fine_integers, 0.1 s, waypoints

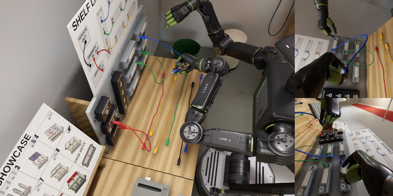R 585 -314 321, 74 17 -65, 11 92 37, 7, tips 15 31 124, 15 63 125, 6 43 75, -10 40 66, -22 39 59. L 480 -102 243, 67 20 -71, -55 78 -30, 0, tips 16 -36 124, 16 -57 125, 7 -45 63, -10 -44 56, -22 -42 51. Base. Camera 363 670 1066, 20 -56 -80, -96 -28 -5
58466,-31395,32149,3196,22792,3763,749,1468,3060,12410,1544,6276,12530,618,4343,7474,-981,4021,6631,-2163,3887,5920,47961,-10196,24302,-8513,22087,-758,41,1584,-3574,12370,1589,-5692,12549,660,-4537,6288,-993,-4356,5559,-2203,-4215,5057,0,0,0

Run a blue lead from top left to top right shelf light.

58426,-31375,32155,3195,22792,3767,713,1450,3091,12433,1493,6344,12552,612,4328,7468,-982,4025,6648,-2085,3952,5928,46508,-9098,22467,-9904,21718,790,19,2060,-6631,10886,2255,-2710,10979,657,-4536,6298,-1004,-4362,5466,-2135,-4127,5108,31,51,2
